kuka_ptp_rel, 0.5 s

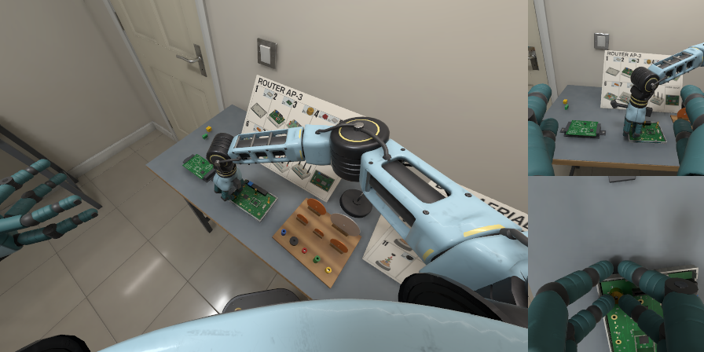R joints 80 1 -106 69 -96 68 -59, 479 57 882, 6 5 -100, 63 -78 0, 3, tips 19 -10 131, 19 10 131, -19 10 130, -19 -9 131. L joints -27 16 59 140 -64 77 -134, 338 303 1181, 71 -70 -7, -70 -71 7, 112, tips 19 66 131, 19 -66 131, -19 -66 131, -19 66 131. Torso joints 767. Base. Camera 123 -9 1457, 58 -8 -81, -14 -99 0

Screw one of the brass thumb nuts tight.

R: PTP_REL {A1 0.54, A2 -0.01, A3 -0.50, A4 0.27, A5 -0.55, A6 4.23, A7 59.01}
R: SET_middle({middle_x 0.0, middle_y -1.2, middle_z 0.6})
L: PTP_REL {A1 0.01, A2 0.06, A3 0.13, A4 0.13, A5 0.08, A6 -0.02, A7 0.18}
